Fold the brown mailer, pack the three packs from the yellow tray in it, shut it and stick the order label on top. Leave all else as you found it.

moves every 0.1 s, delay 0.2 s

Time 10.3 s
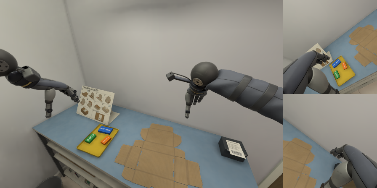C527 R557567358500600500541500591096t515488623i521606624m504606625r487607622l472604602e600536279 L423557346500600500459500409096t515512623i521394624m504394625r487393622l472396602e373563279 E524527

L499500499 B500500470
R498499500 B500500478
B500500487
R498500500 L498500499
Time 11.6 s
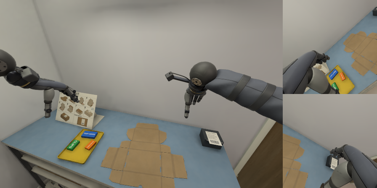C527 R556567358500600500541500591096t515488623i521606624m504606625r487607622l472604602e600536277 L423557346500600500459500409096t515512623i521394624m504394625r487393622l472396602e374563281 E524527

E503555
E505587
E506604
E506602
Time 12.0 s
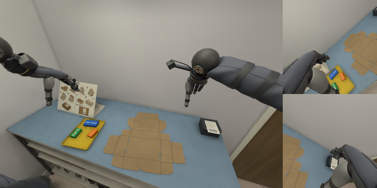C534 R557565360500600500542500591096t515488623i521606624m504606625r487607622l472604602e601533279 L423554348500600500458500409096t515512623i521394624m504394625r487393622l472396602e375561283 E524535

E505578
hold
hold
hold
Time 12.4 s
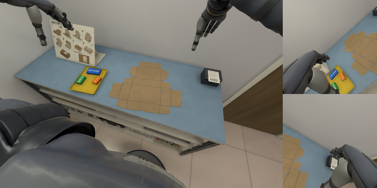C557 R560558365500600500543500590096t515488623i521606624m504606625r487607622l472604602e602527283 L426548356500600500457500410096t515512623i521394624m504394625r487393622l472396602e376554293 E526558

hold
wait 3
R500500500
R496503501500500503500
R489507502500500508500
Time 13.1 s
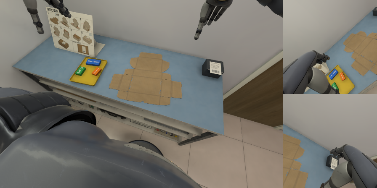C560 R560558366500600500544500590096t515488623i521606624m504606625r487607622l472604602e602526284 L426547357500600500456500410096t515512623i521394624m504394625r487393622l472396602e376554294 E526560

R481512503500501513500e501509501
R473515503500501519500e501512502
R465517503499502526500e502521503
R458517504498504532500e502524502
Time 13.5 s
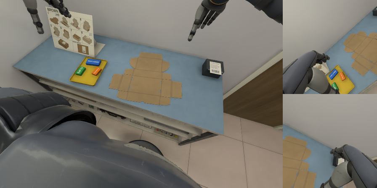C560 R553561367486599500544506590096t515488623i521606624m504606625r487607622l472604602e602529284 L426547357500600500456500410096t515512623i521394624m504394625r487393622l472396602e376554294 E526560

R453515503497507538500e501528503
R450509503494509544500e500534503
R450502503491512549500e500537501
R454495504487515553500e500540498
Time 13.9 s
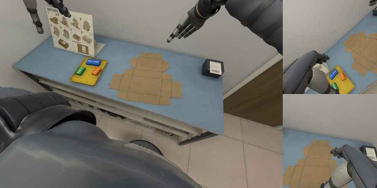C560 R533567368440580499541532586096t515488623i521606624m504606625r487607622l472604602e602539286 L426547357500600500456500410096t515512623i521394624m504394625r487393622l472396602e376554294 E526560

R462487506483517558500e499544496
R474481511478520562500e497547494
R489479516473522564500e495548492
R504481520468522566500e493548489
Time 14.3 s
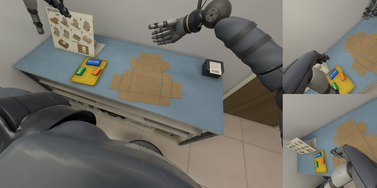C560 R513562371401512509515573566096t515488623i521606624m504606625r487607622l472604602e602555286 L426547357500600500456500410096t515512623i521394624m504394625r487393622l472396602e376554294 E526560

R516488521464520566500e490547488
R526499521462517565500
R534511521461515565500
R541523520461514565500
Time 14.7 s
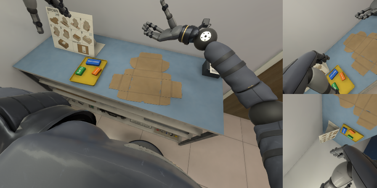C560 R516552381436442551449581529096t515488623i521606624m504606625r487607622l472604602e598575282 L426547357500600500456500410096t515512623i521394624m504394625r487393622l472396602e376554294 E526560

R545535517463513565500
R546547512465513564500
R543557506467513562500
R539563500470513559500e481532476
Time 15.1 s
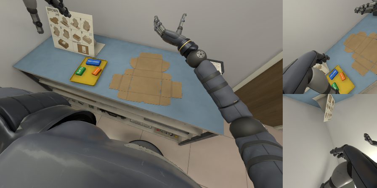C560 R537564391507457590402515515096t515488623i521606624m504606625r487607622l472604602e592592274 L426547357500600500456500410096t515512623i521394624m504394625r487393622l472396602e376554294 E526560

R534567494472514556500e483527476
R529567489476515553500e483525477
R522566485478515548500e483522478
R517561483481514542500e485518480
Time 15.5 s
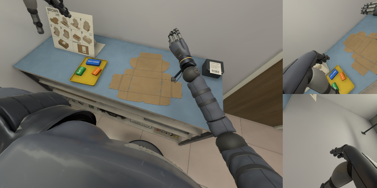C560 R554594390537522590426448542096t515488623i521606624m504606625r487607622l472604602e585607264 L426547357500600500456500410096t515512623i521394624m504394625r487393622l472396602e376554294 E526560

R512554481484513537500e486515482
R509547481487513531500e488513484
R506538483489511525500e490510487
R503529487491509519500e493507491
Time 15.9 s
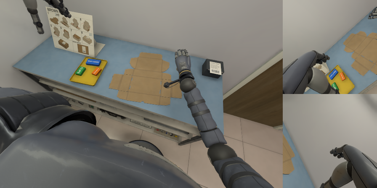C560 R561622382526565572477432570096t515488623i521606624m504606625r487607622l472604602e578615255 L426547357500600500456500410096t515512623i521394624m504394625r487393622l472396602e376554294 E526560

R501519490494506512500e495504494
R501510494497503506500
R501503498499501502500
hold
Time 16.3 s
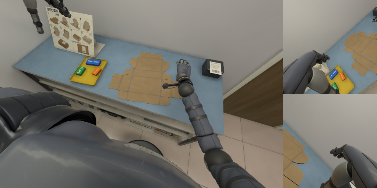C560 R562633376516578561502438578096t515488623i521606624m504606625r487607622l472604602e575618251 L426547357500600500456500410096t515512623i521394624m504394625r487393622l472396602e376554294 E526560

hold
R500500500
hold
L500500500
L500501502500499500500
L499504505500497500500
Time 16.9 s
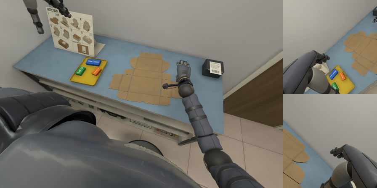C560 R562634376516578561502438579096t515488623i521606624m504606625r487607622l472604602e575618250 L426547357500600500456500410096t515512623i521394624m504394625r487393622l472396602e376554294 E526560

L498507508501496500500
L497510511502494500500e501506500
L496512513502493500500e501508500
L496514516502492500500e501507500
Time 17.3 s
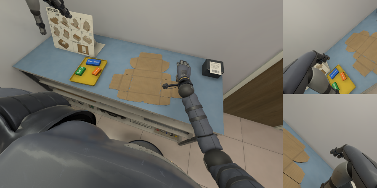C560 R562634376516578561502438579096t515488623i521606624m504606625r487607622l472604602e574618250 L425549360500600501461501408096t515512623i521394624m504394625r487393622l472396602e376554293 E526560

L495518519503490500500e501508499
L495520521504489501500e501510499
L495522522504489501500e501511499
L496524523505490501500e503512501
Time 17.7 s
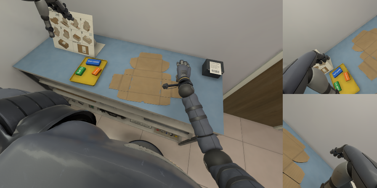C560 R562634376516578561502438579096t515488623i521606624m504606625r487607622l472604602e575618250 L423556367500600504473504404096t515512623i521394624m504394625r487393622l472396602e377557293 E526560

L498527523506490502500e503514501
L500527523507491502500e503515500
L502528523508492502500e504515501
L504528523509493502500e505517501
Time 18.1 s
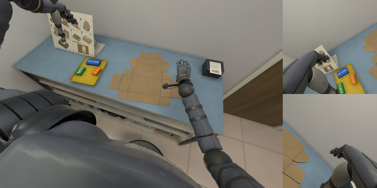C560 R562634376516578561502438579096t515488623i521606624m504606625r487607622l472604602e575618250 L422567378496599511488511401096t515512623i521394624m504394625r487393622l472396602e378562294 E526560

L508529522509494502500e506517503
L513528520510496502500e507518503
L519527518511499502500e508517504
L524525516511501502500e509518505
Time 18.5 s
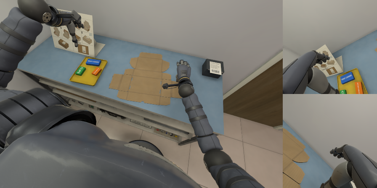C560 R562634376516578561502438579096t515488623i521606624m504606625r487607622l472604602e575618250 L424579388492597523497523403096t515512623i521394624m504394625r487393622l472396602e380568295 E526560

L528523514511503502500e509517506
L529525511510503502500e509516505
L521534508508499501500e510518503
L511544505506494501500e511521500
